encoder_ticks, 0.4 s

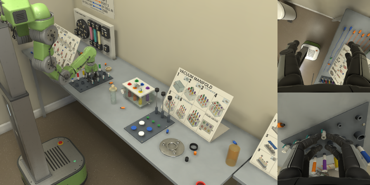R joints -23 -14 36 79 151 114 6, 435 -8 48, 7 19 -98, -94 34 0, 10, tips 18 -13 147, 18 13 147, -18 10 147, -18 -12 146. L joints 85 10 78 27 114 155 -133, 121 687 284, 0 -1 -100, 95 32 0, 126, tips 18 74 147, 18 -74 147, -18 -74 147, -18 74 147. Torso joints 788. Base. Camera -418 -1652 1204, 51 64 -58, 78 -62 0
1791,1894,2455,2951,3764,3349,2116,10,18,-13,147,18,13,147,-18,10,147,-18,-12,146,3018,2165,2936,2355,3341,3815,538,126,18,74,147,18,-74,147,-18,-74,147,-18,74,147,788,0,0,2048

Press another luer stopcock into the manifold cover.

1817,1882,2491,2963,3736,3407,2065,0,18,-2,143,18,0,142,-18,-1,141,-18,-1,142,3018,2164,2937,2355,3341,3815,538,126,18,74,147,18,-74,147,-18,-74,147,-18,74,147,788,0,0,2048
